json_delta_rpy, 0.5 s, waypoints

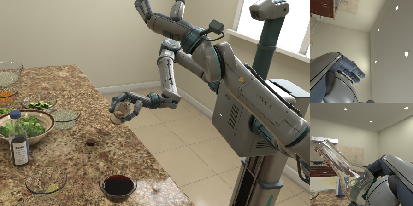R 552 -49 152, 72 44 -54, 69 -41 59, 40, tips 15 18 121, 21 75 123, 4 70 122, -13 71 120, -28 73 108. L 516 175 608, 7 -63 77, -95 19 24, 46, tips 15 -17 122, 21 -79 123, 4 -78 123, -12 -79 120, -28 -80 107. Camera 700 847 658, -27 -85 -44, -96 25 11

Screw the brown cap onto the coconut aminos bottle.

{"right": {"position": {"x": 3.9, "y": -59.3, "z": 15.9}, "rotation": {"roll": 17.0, "pitch": -12.0, "yaw": 5.9}, "grip": 0.26, "thumb": {"thumb_x": 2.6, "thumb_y": 32.0, "thumb_z": -10.0}, "index": {"index_x": -0.4, "index_y": -18.6, "index_z": -3.0}, "middle": {"middle_x": 0.3, "middle_y": -6.8, "middle_z": -2.4}, "ring": {"ring_x": 0.3, "ring_y": -4.0, "ring_z": -0.8}, "little": {"little_x": 0.1, "little_y": -1.3, "little_z": 0.0}}, "left": {"position": {"x": 89.6, "y": -35.8, "z": -37.9}, "rotation": {"roll": -41.6, "pitch": 20.6, "yaw": -26.5}, "thumb": {"thumb_x": 0.0, "thumb_y": 0.5, "thumb_z": -0.1}, "index": {"index_x": -0.2, "index_y": -0.5, "index_z": 0.0}, "middle": {"middle_x": 0.0, "middle_y": -1.0, "middle_z": 0.0}, "ring": {"ring_x": 0.0, "ring_y": 0.2, "ring_z": 0.0}, "little": {"little_x": 0.0, "little_y": -0.8, "little_z": -0.2}}}
